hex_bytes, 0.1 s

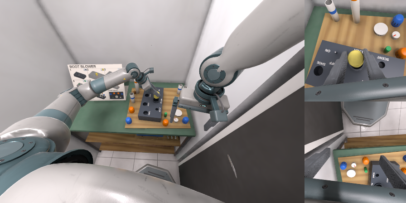R 150 381 193, 0 100 0, -97 0 26, 128. L 37 543 521, 55 82 14, 26 0 -97, 41. Camera 708, 0 78 63, 100 0 0

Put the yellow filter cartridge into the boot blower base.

8008018008008008000007CB7FB84C800800800B4A
